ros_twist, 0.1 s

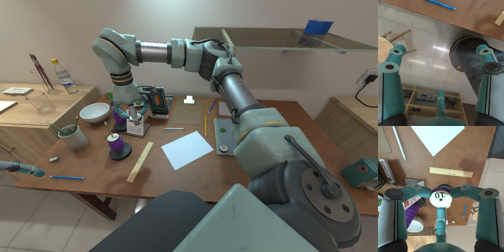R 526 -172 202, 0 0 -100, -22 98 0, 39, tips 0 -28 132, 24 14 132, -24 14 132. L 480 200 210, 0 0 -100, 0 -100 0, 142, tips 0 82 147, 71 -41 147, -71 -41 147. Base. Head -41 43. Camera 89 -55 547, 55 -48 -69, -66 -75 0

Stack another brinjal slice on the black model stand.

right_twist: {linear: {x: 0.133, y: 0.151, z: 0.094}, angular: {x: -0.02, y: 0.00, z: 0.10}}
right_gripper: {position: 0.024}
right_thumb: {thumb_x: 0.000, thumb_y: 0.000, thumb_z: 0.000}
right_index: {index_x: 0.000, index_y: 0.000, index_z: 0.000}
right_middle: {middle_x: 0.000, middle_y: 0.000, middle_z: 0.000}
left_twist: {linear: {x: -0.001, y: 0.004, z: 0.000}, angular: {x: 0.00, y: 0.00, z: 0.00}}
left_gripper: {position: 0.142}
left_thumb: {thumb_x: 0.000, thumb_y: 0.000, thumb_z: 0.000}
left_index: {index_x: 0.000, index_y: 0.000, index_z: 0.000}
left_middle: {middle_x: 0.000, middle_y: 0.000, middle_z: 0.000}
cmd_vel: {linear: {x: 0.000, y: 0.000}, angular: {z: 0.00}}
head: {pan: 0.00, tilt: 0.00}
